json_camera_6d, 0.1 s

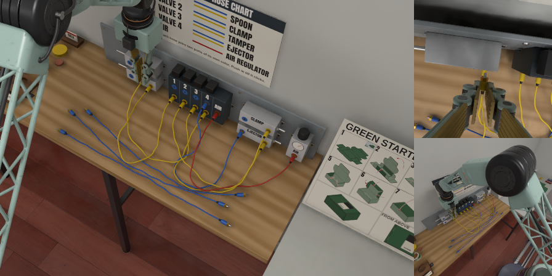R -211 -201 1498, -6 57 82, 86 44 -25, 11. Base. Camera 2098, 5 -57 -82
{"arm": {"position": [-0.211, -0.201, 1.498], "rotation": [0.507, -0.689, 0.519, 0.860, 0.443, -0.252], "gripper": 0.011}, "base": [0.000, 0.000, 0.000]}

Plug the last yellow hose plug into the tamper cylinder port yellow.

{"arm": {"position": [-0.208, -0.206, 1.502], "rotation": [0.506, -0.688, 0.520, 0.860, 0.443, -0.252], "gripper": 0.000}, "base": [0.000, 0.000, 0.000]}
